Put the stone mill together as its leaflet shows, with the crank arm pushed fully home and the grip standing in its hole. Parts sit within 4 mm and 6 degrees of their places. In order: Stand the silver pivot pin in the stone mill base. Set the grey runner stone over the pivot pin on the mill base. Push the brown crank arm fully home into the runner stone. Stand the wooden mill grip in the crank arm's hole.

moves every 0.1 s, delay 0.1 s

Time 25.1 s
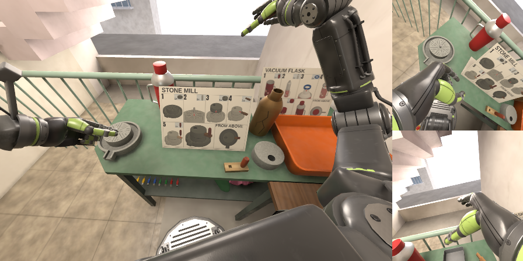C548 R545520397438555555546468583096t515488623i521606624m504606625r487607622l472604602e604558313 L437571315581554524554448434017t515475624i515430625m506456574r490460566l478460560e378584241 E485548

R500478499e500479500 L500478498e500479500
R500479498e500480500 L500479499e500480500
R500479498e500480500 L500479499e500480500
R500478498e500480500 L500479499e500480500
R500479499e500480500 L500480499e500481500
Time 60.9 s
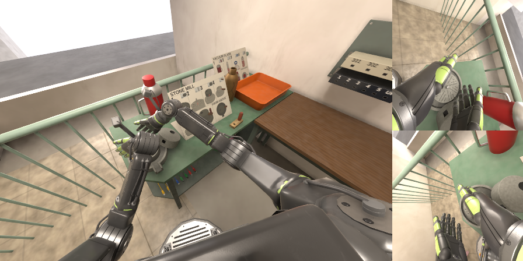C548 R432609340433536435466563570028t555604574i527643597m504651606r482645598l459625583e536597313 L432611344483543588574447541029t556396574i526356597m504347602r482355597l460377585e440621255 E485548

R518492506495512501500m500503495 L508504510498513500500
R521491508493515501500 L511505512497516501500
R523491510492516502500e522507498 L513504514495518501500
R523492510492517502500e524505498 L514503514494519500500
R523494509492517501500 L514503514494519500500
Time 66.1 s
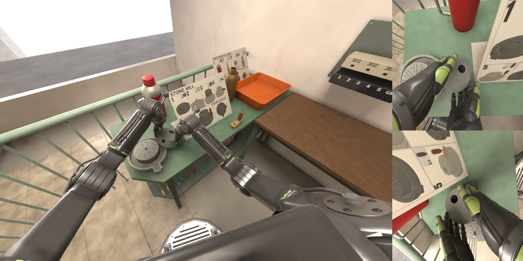C548 R461628371414525544531595506033t555604574i527647592m505658594r482651589l459625583e546614297 L468631368560580501572446457032t556396574i527357598m504342595r482350591l460377585e428592286 E485548

R490485501m498489513r501484518 L513498495i498500499m500515516r501515516
R490481501i499491511m498487515r501484518 L513495495m500516517r501516517
R490477501i500490512m498488514r502483519 L514491495i498499499m501517517r501518518
R490473501i500490512m498487514r502482520 L514487496i498499499m501517518r502518518
R490471501i500491510m498487514r502481520 L515485496m502518518r503518517
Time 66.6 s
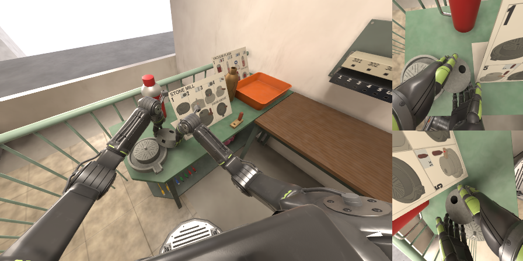C549 R462626370414526544531595506032t555604574i527646595m504657597r482650590l459625583e547614297 L467628367561579500572445458030t556396574i526357597m503344598r481353594l460377585e428591286 E485548

R489472501i499490510m498487514r502480521 L516485496i499499499m502518518r503518517e503493505
R488474500m498487514r502478521 L516486496m503519518
R487478500i498492508m498489512r502478521 L516491496m503520518r504518516
Ri497493507m498488512r502477521 Li500499500m504520519
Ri497493506r502477520 Lr505518516
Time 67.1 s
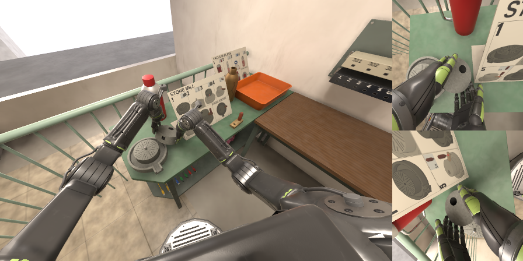C549 R464622371414526544532595506028t555604574i529641599m505654601r482647595l459625583e547613298 L467623368560580500573445459030t556396574i525357597m503345600r481354596l460377585e427588287 E485548

R485483500i496494505r502476521 L517498495i501500500m504520518
R485482500i496494504 L517497495i501499498r505518516
R483479498504497507500i496496503r503476520 L516494494501501492500i500499498m503521518
R482474497506495506500i497496502m498489511e495494507 L514490493502499491500i499500499
R480470495508494505500i497496502r504475521e496493508 L512487490504497490500i499501501m501520518
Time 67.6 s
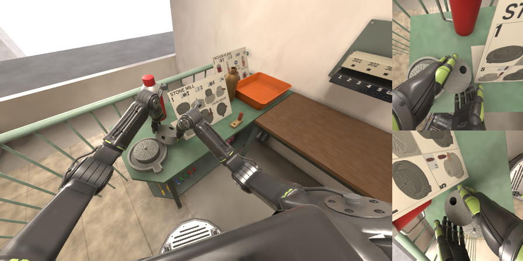C549 R463621370414527543533594507029t555604574i527642598m504654601r481647595l459625583e547613299 L467622368561579502572445458030t556396574i527356596m506346601r483355597l460377585e426588287 E485548

R479469493509492504500r504474521 L511485488505495489500i500501501
R478468491510491503500i498497503m499488513 L509485487506495488500i500500501m499520517r501519516
R476469489511491503500i498495505r505474521 L508486486506495488500i500500501
R473472487511491504500i499499502m500487513r506473521 L506488484506494488500m498520517e487513484
R472475484511490504500i499498503m500486514r506473522 L505489482507494488500r501518516e486514482
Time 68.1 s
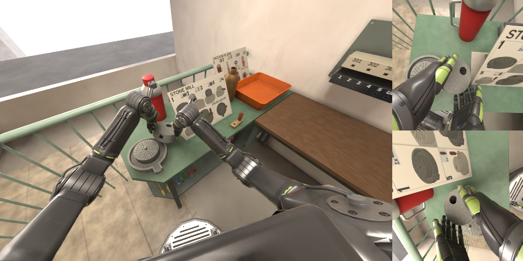C548 R460614366411530535539590521030t555604574i526644595m503655600r480647595l459625583e547610303 L464614365566573518573444460030t556396574i527356596m506347603r484355597l460377585e420594281 E485548

R470477482511490504500r507473522 L505491481508495488500m499519517r501518516e489517480
R470479480510490504500i499496505m501486514r507472522 L505493481508496488500m499519516
R470480479510489504500i500496505r507472523 L505494482508496489500r501519516
R470482479511489505500i500495506r507471523 L505495482508496489500
R470484478511489505500i500494506m501486514r507471523 L506495483509496489500
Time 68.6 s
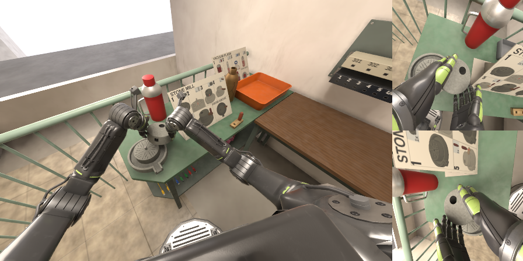C548 R453610358410534526542582540030t555604574i526644596m503655601r481647595l459625583e545608304 L457610358567563539574444463030t556396574i527356597m504346601r482355597l460377585e411601269 E485548

R469486476510488505500i499494507 L506496483510496489500m501520518r503519517
R470487475510488505500m500485514 L506497483510496490500
R470489474509487506500e494501498 L507497484510496490500r504520518
R470489474507486507500i499495505m500486513e494500499 L506496485509496491500m502522519r505521518
R469489474505485507500m500486513r507471523e493500499 L506496487508496492500m503522520r505521519
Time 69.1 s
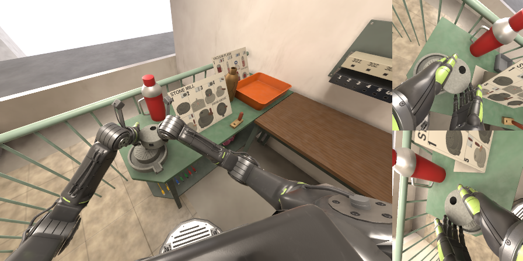C548 R445609349408536518539571558029t555604574i527643598m505654602r482646595l459625583e543609304 L450610349563553558577445467030t556396574i527356597m502345600r480354595l460377585e407608255 E485548

R470488475503485508500e491499498 L506496489506496493500m503523520r506522519
R471488476501486509500e492499499 L507496491504496493500m503523520
R474488478500488509500e492499499 L510495495503498493500m503524521r506523520
R477488481499489509500e492500498 L513495498504501493500m503524521
R481487484i499496504e493501498 L516494501
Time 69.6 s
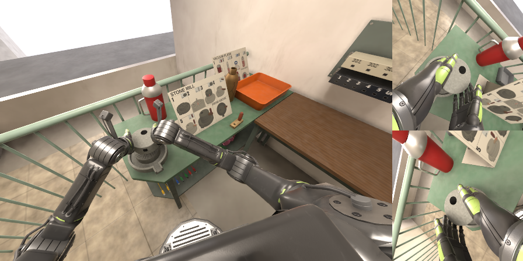C548 R438610342407537505530568567029t555604574i527643598m505654602r482646595l459625583e542608305 L443610343552549570581446478030t556396574i527356597m504345600r481354595l460377585e406612248 E485548

R483488486 L518495502504505494500m503525521r505524520
Rm499485513 Lr505524521
R484488487 Li500499499r505525521
L518495504m502525521
R483492485500494507500m498484514 L515498502505506492500m502525521
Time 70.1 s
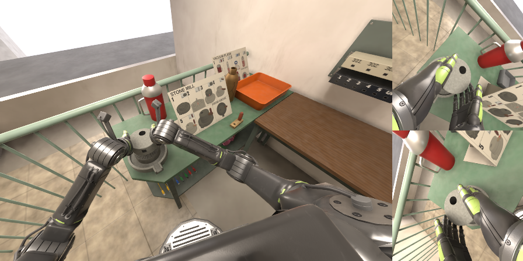C548 R437609341407536502528568567029t555604574i527643597m505654601r482647595l459625583e542607305 L442610342550550571582446480030t556396574i527356597m505346601r482354596l460377585e406612247 E485548

R482495484501494506500m498485514 L512501500506506492500i500499499m502526522r505525521
R482497485501494507500 L511503499507506492500
R484497487500494507500 L512503500r505525520
R486497488 L515502502505505493500
R486497488500495508500m498485515 L516501503505505493500m501523518e501502495
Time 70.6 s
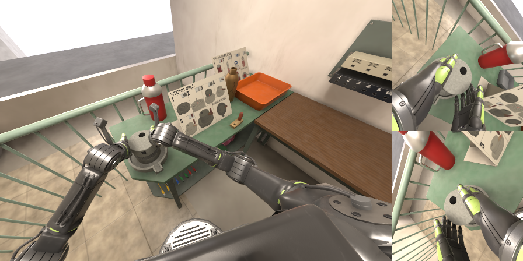C548 R436612340408539502529566569029t555604574i526642598m505653601r482646596l459625583e541608304 L440613340552546572580444478030t556396574i527355595m505348604r483356599l460377585e405613241 E485548

R486498488i499497504 L517502504r504523517
R486498488499495508500 L517502504r504522517
R486499488 L518503503m501521517
R486501489i500498503r508472522 L518505503m501520516r504521516
R488502489m499486513 L516506503r504520516
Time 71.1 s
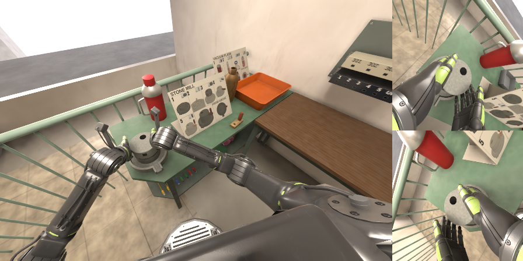C548 R437617340408539502529566569029t555604574i526643598m504653602r482646596l459625583e542610302 L440618340552545573580444478029t556396574i527355595m505349605r483357600l460377585e404614238 E485548

R490500490 L514504502m501519516r504520515
R490497490 L513502502m501519515r504519515
R488496491 Lm499518515r503518514
Ri499499501m496487511r505474519 Lr502518514
Ri499499500m496488511r504474519 Lm497516513r501517513
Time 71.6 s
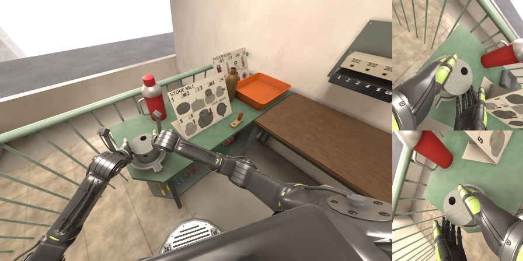C548 R437620340408538502528565570028t555604574i527642599m506652604r485644599l459625583e543611302 L439621340552545573580444477029t556396574i527355595m507350606r485359601l460377585e404615236 E485548

R488495491m495489510r504475519 L514499504
R492495493i500499500m495490509r503476518 L510499502m496515512r501516513
R496495495i500501498r503477518e508500500 L505499500m496514512r500515512
R500495497i500503497m495491508r503478517 L501499498m496513511
R503495498 L498498496m496511509
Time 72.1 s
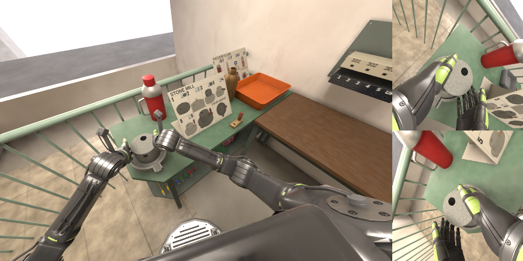C548 R438620341407537501527566570026t555604574i526641599m505648607r484640602l459625583e546611303 L437621340553544572579444476027t556396574i527355595m506353609r484362604l460377585e402614234 E485548

R507493500m496493506r503482513 L495497495m496511508
R510490501m497494505r503485510 L491494493m496507506r500507506
R511483502m499497502 L490485493m498504503e485490494
R512476503m502507494r501495503 L490476493m500499500r500499500e484487499
R516470504500499501500m503509492r500501500 L487467493502503501500m502490492r499489492
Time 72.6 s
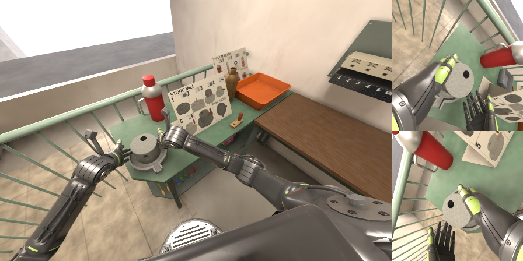C548 R443616342406534499523568570023t555604574i526644597m501640614r486628612l459625583e550610303 L433618337557540572576441473023t556396574i527355595m502362616r484371612l460377585e398611230 E485548

R522468505501500498500m503510491r498511493 L484461493504505504500m502488490r499488490
R534473505503501496500m502506494r497516487e521488513 L477461490507507507500m502491491r499491491
R544481506504502494500r497514487e531489509 L471465487509509509500m501494494r500495495
R550486507504502493500r498507493e536489505 L468467485510511510500m501496495r500495494
R551487508504502493500m500501499r499504496e538488503 L467468484511511510500
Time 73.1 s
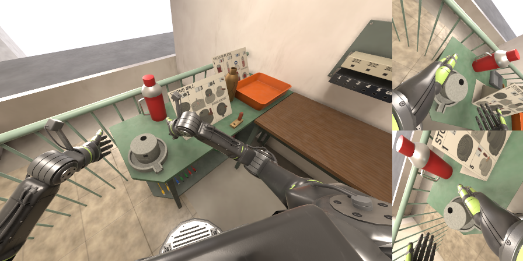C548 R460602346408540502529563572029t555604574i526644597m504653603r483643600l459625583e564604309 L420598331561539569578453458030t556396574i527355595m504348604r483359603l460377585e383595220 E485548

R552489508505503493500e539488501 L466469484511511510500m500500499r499497496
R552489508505503493500e539487498 L466468485511511510500m500501500
R550490507504502493500e537486496 L468469486511510510500m500501500
R546490507503502493500e534485495 L472471488510509509500m500496495e495468474
R536492506503502495500e526488495 L478477490508507507500
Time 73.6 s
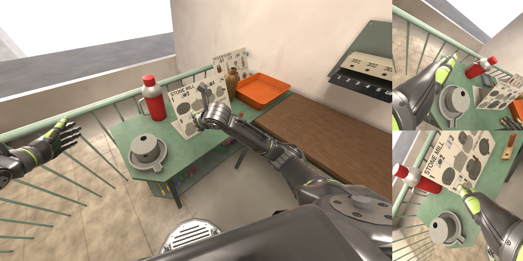C548 R485598351414550509539553575030t555604574i526644597m504654602r482645597l459625583e580598309 L404583324566539564574476437028t556396574i527355595m505352609r482359602l460377585e374573204 E485548

R524494504502501497500 L484483493505505505500
R512498501 L492491496503503503500
Lm500501500
R501499500 Lm500497496
hold
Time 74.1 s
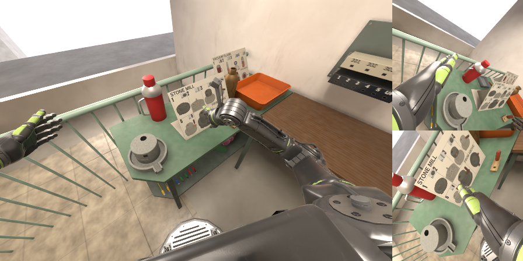C548 R496596353417554512543549576030t555604574i526644597m504654602r482645597l459625583e589594308 L396576321569539561570488430028t556396574i527355595m505352608r482359602l460377585e375571199 E485548

hold
hold
R502499499 L502499499
R503499499 L503499499
L503499499
hold
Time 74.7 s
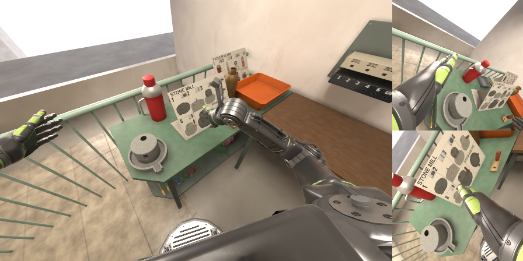C548 R496596353417554512543549576030t555604574i526644597m504654602r482645597l459625583e589594308 L397576321569539562570488430029t556396574i527355595m505350606r482359602l460377585e375571199 E485548

hold
Lm500496495
Lt509506504i499504505m500498498r500499498
Lt522530519i498515516m500507505r501517512l500505505
Lt516560537i498529524m501523515r504566516l505535519
Lt483583545i498529521m502539518r507595485l514572506
Lt445585531m502531512r506575451l517574472
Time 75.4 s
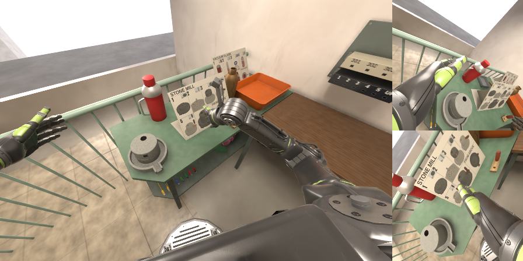C548 R496596353417554512543549576030t555604574i526644597m504654602r482645597l459625583e589594307 L397576321569539561570488430044t576424593i525370611m505359613r484385619l461388595e375571199 E485548

Lt445558513i499513506m501521505l508545460
Lt469531499m500508501r501505477l506511471
Lt491512497r500501493l504501491
Lt494505498r500500496l502500495
B502499496
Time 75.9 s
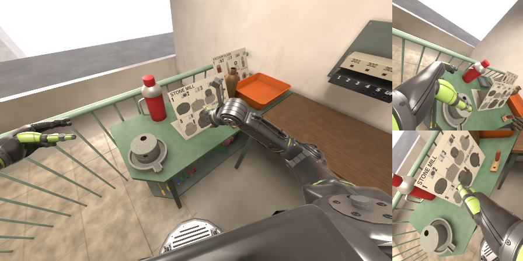C548 R496596353417554512543549576030t555604574i526644597m504654602r482645597l459625583e589594307 L397576321568539561570488430096t520511624i524394624m506393625r490460569l478461563e375571199 E485548

Lt496500500 B505497488
B508494479
R502500501500500500500 B512492470
B516489461
B519487453
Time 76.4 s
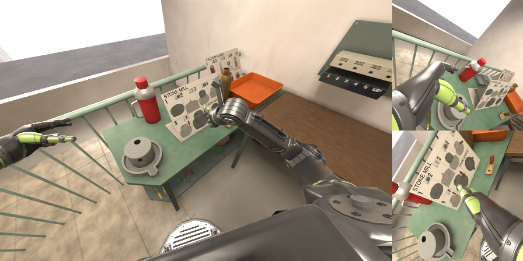C548 R496596354417554513543549576030t555604574i526644597m504654602r482645598l459625583e590594308 L397576321569539562570488430096t515512623i524394624m506393625r490460566l479461560e375571200 E485548

B522485446
B525483439
B527481433
B528479427
B529478424
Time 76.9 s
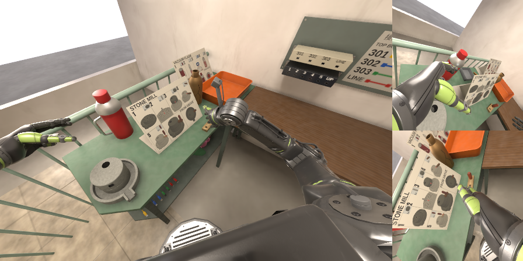C548 R497596354417554513543549576030t555604574i526644597m504654602r482645598l459625583e590594308 L397576321569539561570488430096t515512623i524394624m506393625r490460566l479461560e375571200 E485548

B531478421
B532477419
B532476418
B532476418
B532477419
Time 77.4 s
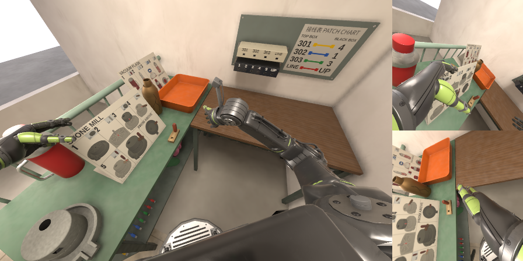C548 R497596353417554512543549576030t555604574i526644597m504654602r482645598l459625583e590594307 L397576321569539561570488430096t515512623i524394624m506393625r490460566l479461560e375571199 E485548

B531478422
B529479425
B528480430
B526481434
B524483440
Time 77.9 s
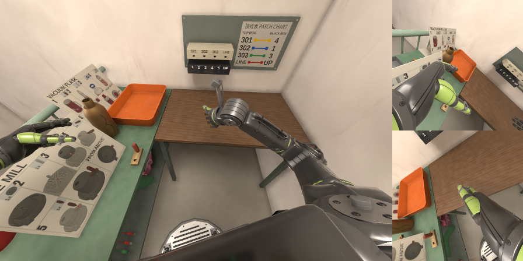C548 R496596353417554512543549576030t555604574i526644597m504654602r482645598l459625583e589594307 L397576321569539561570488430096t515512623i524394624m506393625r490460566l479461560e375572199 E485548

B521485447
B518488455
B514490464
B511493472
B508495481
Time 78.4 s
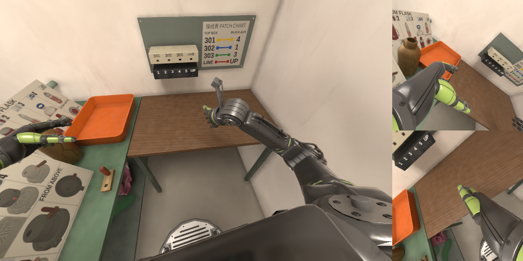C548 R496596353417554512543549576030t555604574i526644597m504654602r482645598l459625583e589594307 L397576320568539561570488430096t515512623i524394624m506393625r490460566l479461560e375572198 E485548

B504498491
L500499499 B504500498
B509501500
B519503499
B528504498
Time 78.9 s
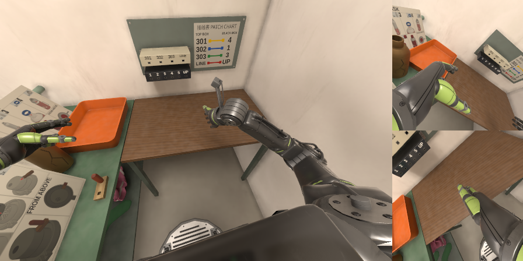C548 R496595353417554513543549576030t555604574i526644597m504654602r482645598l459625583e589594309 L397576321568539562570488430096t515512623i524394624m506393625r490460566l479461560e375572200 E485548

B537505497
B544506497
B551508496
B555508496
B557508496
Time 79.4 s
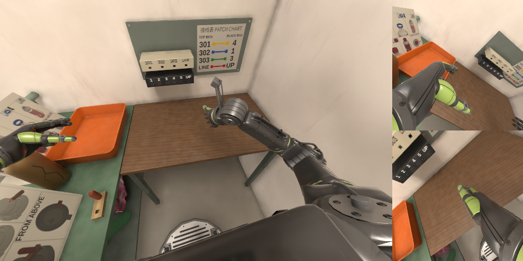C548 R496596353417554513543549576030t555604574i526644597m504654602r482645598l459625583e588594311 L397576321568539562570488430096t515512623i524394624m506393625r490460566l479461560e373571203 E485548

B557508496
B557509496
B555508496
L501498498500500500500 B552507496
B546507497
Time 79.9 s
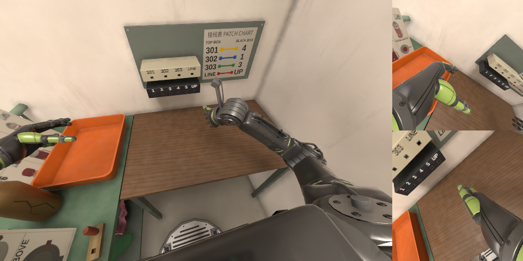C548 R496596353417554512543549576030t555604574i526644597m504654602r482645598l459625583e589594307 L397576321569539561570488430096t515512623i524394624m506393625r490460566l479461560e375571199 E485548

B539506497
B531504498
L503498496 B522503499
B513502499
hold
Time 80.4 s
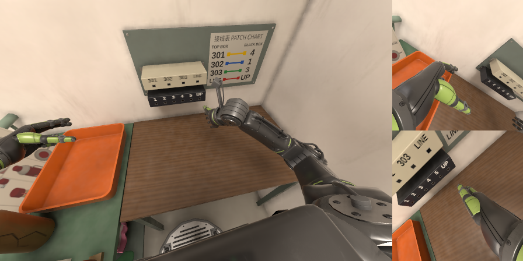C548 R497596352417554512543549576030t555604574i526644597m504654602r482645598l459625583e590594306 L397576320569539561570487430096t515512623i524394624m506393625r490460566l479461560e376572198 E485548

hold
L501498498
hold
hold
hold
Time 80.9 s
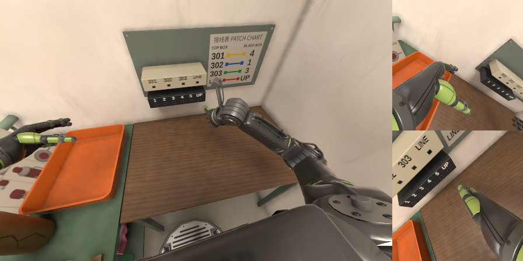C548 R496596353417554513543549576030t555604574i526644597m504654602r482645598l459625583e589594308 L397576321569539562570488430096t515512623i524394624m506393625r490460566l479461560e375572200 E485548

hold
hold
hold
hold
E504500
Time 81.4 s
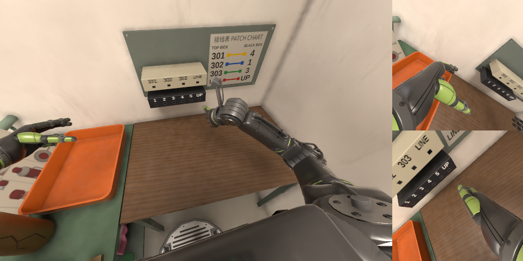C548 R496596353417554512543549576030t555604574i526644597m504654602r482645598l459625583e589594308 L397576321569539561570488430096t515512623i524394624m506393625r490460566l479461560e375571199 E485548

E521498
E549495
E581491
E612488
E635485
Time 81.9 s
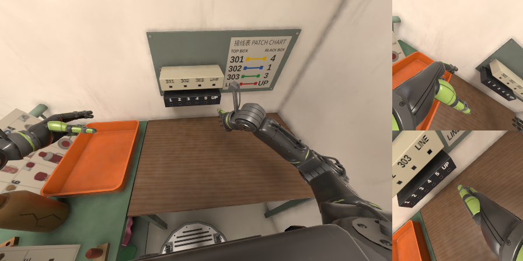C547 R516596352420554526555549568030t555604574i526644597m504654602r482645598l459625583e600595292 L413576337578539549557488419096t515512623i524394624m506393625r490460566l479461560e371572221 E495547

E649484
E654483
E648484
E632485
E607488
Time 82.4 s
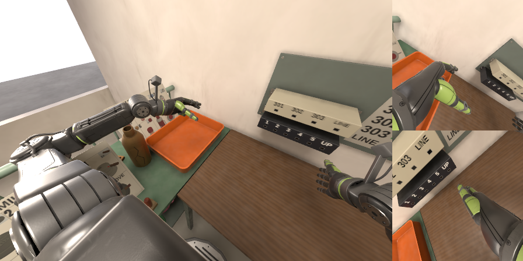C543 R595598307461554574587549510030t555604574i526644597m504654602r482645598l459625583e613596205 L510578368590539481485488402096t515512623i524394624m506393625r490460566l479461560e399573314 E539543

E575492
hold
hold
hold
hold
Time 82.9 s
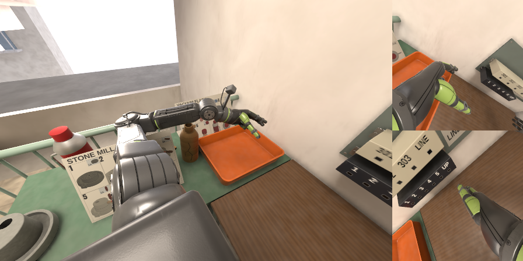C540 R617598264493554584584549475030t555604574i526644597m504654602r482645598l459625583e594597163 L563579353576539447448488416096t515512623i524394624m506393625r490460566l479461560e440574346 E562540

hold
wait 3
L501499500
L503499502501500499500
L505499504502500498500
L507500507503499497500
